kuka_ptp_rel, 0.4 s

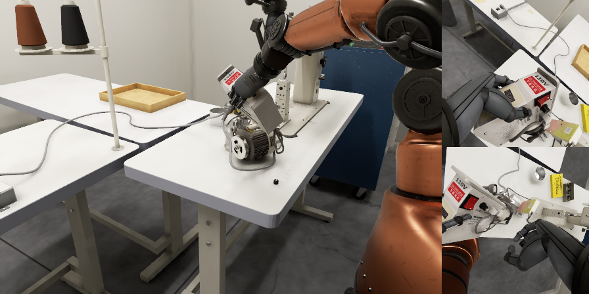R joints 69 7 2 83 -15 80 22, 150 -570 319, -17 67 -73, -4 -74 -67, 4, tips 15 28 90, 15 51 91, 5 37 62, -8 34 55. L joints -59 77 27 56 122 -36 -38, 264 -524 249, -25 -84 -47, -79 -11 61, 48, tips 13 -10 105, 18 -71 105, 3 -71 105, -11 -72 102. Torso joints 86. Camera 524 257 471, -23 -88 -42, -97 25 1

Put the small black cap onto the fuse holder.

R: PTP_REL {A1 4.62, A2 -2.22, A3 -2.07, A4 5.53, A5 7.11, A6 -5.30, A7 -22.00}
R: GRIP(3.8)
L: PTP_REL {A1 -0.29, A2 0.34, A3 -0.42, A4 -0.67, A5 -0.26, A6 0.15, A7 0.58}
L: GRIP(33.6)
